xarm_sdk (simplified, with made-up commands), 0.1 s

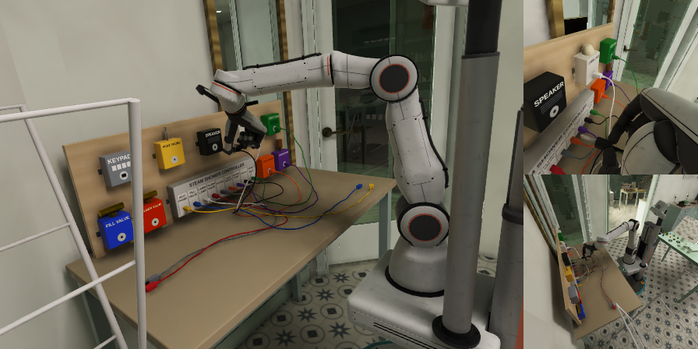R 641 66 229, 42 3 -91, 6 -100 -1, 1, tips 25 50 154, 26 82 156, 9 64 89, -14 61 79, -31 59 72. Base. Camera -161 821 485, 65 -70 -30, -75 -65 -10
arm.set_servo_cartesian([640.7, 66.1, 229.2, -179.4, -24.8, 3.0])
arm.set_gripper_position(8)
arm.move_thumb(24.6, 50.2, 154.0)
arm.move_index(25.7, 81.7, 156.2)
arm.move_middle(9.4, 64.0, 89.1)
arm.move_ring(-14.0, 60.6, 79.3)
arm.move_little(-31.1, 59.3, 71.8)
base.move(0.0, 0.0, 0.0)

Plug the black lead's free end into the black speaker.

arm.set_servo_cartesian([673.4, 44.7, 227.8, -180.0, -25.1, 1.3])
arm.set_gripper_position(0)
arm.move_thumb(26.1, 61.6, 149.0)
arm.move_index(27.8, 70.3, 150.2)
arm.move_middle(9.4, 63.3, 89.8)
arm.move_ring(-14.7, 60.2, 79.6)
arm.move_little(-30.3, 58.9, 72.2)
base.move(0.2, 0.0, 0.0)
